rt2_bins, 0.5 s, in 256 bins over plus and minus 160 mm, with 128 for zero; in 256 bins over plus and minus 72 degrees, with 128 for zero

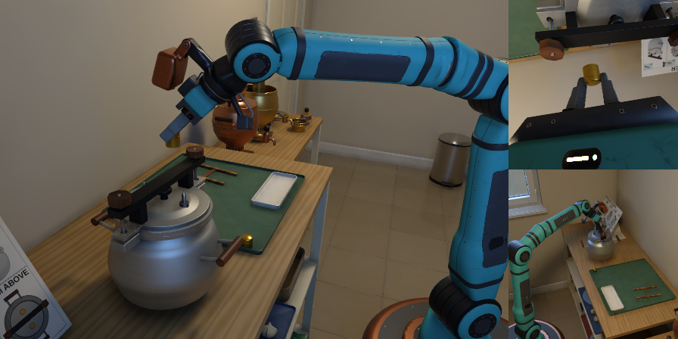R 755 296 325, 69 2 -73, -4 100 0, 27. Camera 414 994 601, 22 -88 -42, -97 -26 4

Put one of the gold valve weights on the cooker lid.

0 147 152 93 128 128 128 255
